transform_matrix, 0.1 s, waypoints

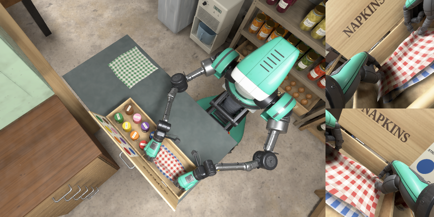R 790 -88 37, 23 19 -95, 94 20 27, 2, tips 15 34 124, 16 59 125, 6 43 70, -10 40 62, -21 40 57. L 772 99 31, 25 -8 -96, -93 25 -26, 0, tips 15 -40 124, 15 -64 125, 6 -44 68, -10 -40 60, -22 -41 55. Base. Camera 915 39 1264, -29 -24 -93, -73 68 5
right matrix: -0.239 0.944 0.229 0.790 0.961 0.196 0.193 -0.088 0.138 0.267 -0.954 0.037; gripper: 0.002; thumb: 0.015 0.034 0.124; index: 0.016 0.059 0.125; middle: 0.006 0.043 0.070; ring: -0.010 0.040 0.062; little: -0.021 0.040 0.057
left matrix: -0.257 -0.932 0.253 0.772 -0.966 0.246 -0.075 0.099 0.008 -0.264 -0.964 0.031; gripper: 0.000; thumb: 0.015 -0.040 0.124; index: 0.015 -0.064 0.125; middle: 0.006 -0.044 0.068; ring: -0.010 -0.040 0.060; little: -0.022 -0.041 0.055
base: 0.000 0.000 0.000

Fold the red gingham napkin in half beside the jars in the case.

right matrix: -0.239 0.946 0.221 0.790 0.961 0.198 0.192 -0.088 0.138 0.258 -0.956 0.037; gripper: 0.010; thumb: 0.015 0.029 0.124; index: 0.015 0.064 0.125; middle: 0.006 0.042 0.072; ring: -0.010 0.039 0.065
left matrix: -0.256 -0.935 0.245 0.772 -0.967 0.246 -0.069 0.098 0.004 -0.254 -0.967 0.032; gripper: 0.011; thumb: 0.015 -0.028 0.125; middle: 0.006 -0.044 0.074; ring: -0.010 -0.040 0.065; little: -0.021 -0.039 0.059
base: 0.000 0.001 0.000
